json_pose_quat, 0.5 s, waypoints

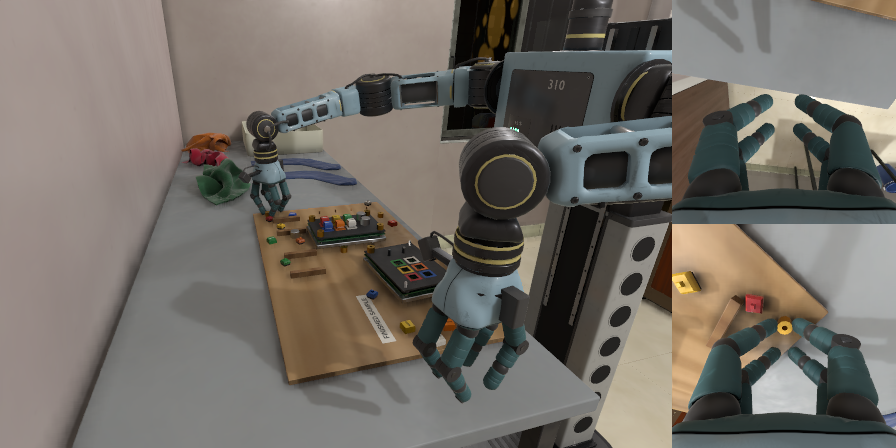R 592 -368 26, -5 -4 -100, 63 -78 0, 13, tips 18 -13 131, 19 16 131, -19 12 131, -19 -12 131. L 472 354 92, 0 0 -100, -99 -16 0, 22, tips 19 19 131, 19 -19 131, -19 -19 131, -19 19 131. Base. Camera 693 629 403, -25 -89 -39, -96 27 0
{"right": {"position": [0.592, -0.368, 0.026], "rotation": [0.009, 0.942, 0.335, -0.032], "gripper": 0.013, "thumb": [0.018, -0.013, 0.131], "index": [0.019, 0.016, 0.131], "middle": [-0.019, 0.012, 0.131], "ring": [-0.019, -0.012, 0.131]}, "left": {"position": [0.472, 0.354, 0.092], "rotation": [0.002, -0.761, 0.649, -0.001], "gripper": 0.022, "thumb": [0.019, 0.019, 0.131], "index": [0.019, -0.019, 0.131], "middle": [-0.019, -0.019, 0.131], "ring": [-0.019, 0.019, 0.131]}, "base": [0.000, 0.000, 0.000]}

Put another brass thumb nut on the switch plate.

{"right": {"position": [0.592, -0.367, 0.025], "rotation": [0.009, 0.941, 0.335, -0.032], "gripper": 0.009, "thumb": [0.018, -0.011, 0.131], "index": [0.019, 0.011, 0.130], "middle": [-0.019, 0.005, 0.129], "ring": [-0.019, -0.005, 0.129]}, "left": {"position": [0.473, 0.356, 0.092], "rotation": [0.000, -0.756, 0.654, -0.001], "gripper": 0.021, "ring": [-0.019, 0.018, 0.131]}}
